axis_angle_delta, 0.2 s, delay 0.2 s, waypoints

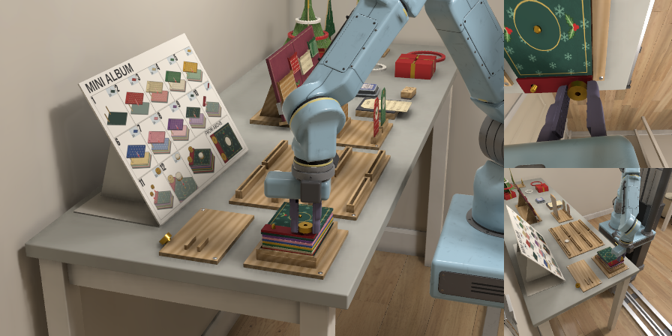R 361 374 69, 0 1 -100, -99 -17 0, 23. Camera 28 1584 683, 32 -87 -38, -94 -33 -2

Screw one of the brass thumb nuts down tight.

position: 0.3 0.9 0.0; rotation: 0.00 0.01 -1.00 49.8; gripper: 1.8
